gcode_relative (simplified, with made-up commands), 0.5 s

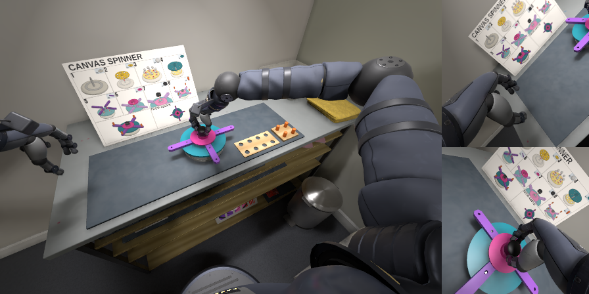R 582 -105 953, 0 0 -100, 86 51 0, 29, tips 14 23 124, 23 67 125, 7 67 125, -11 43 56, -22 42 51. L 489 261 1035, 0 0 -100, -99 12 0, 49, tips 15 -15 125, 24 -79 125, 7 -79 126, -10 -41 66, -21 -39 59. Base. Camera 125 -25 1357, 64 -22 -74, -32 -95 0

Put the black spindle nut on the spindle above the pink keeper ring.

T1 G91 G1 X2.1 Y-0.6 Z0.9 A0.2 B0.0 C-52.7 S13.3
T1 M100 (thumb) 0.2 4.1 -2.0
T1 M100 (index) 0.0 -1.0 -0.5
T1 M100 (middle) -0.5 -1.0 -0.5
T2 G91 G1 X0.0 Y0.0 Z0.0 A0.0 B0.0 C0.0 S49.4
